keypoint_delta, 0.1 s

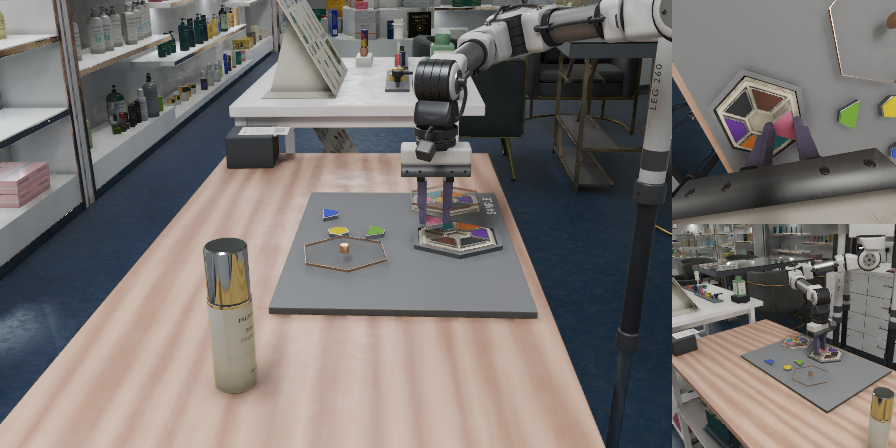R 154 425 1178, 0 100 0, -100 0 8, 27. Base. Camera 479, -1 35 94, 100 2 0

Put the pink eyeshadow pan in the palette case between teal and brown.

R500508499496500500505500499 B500500500
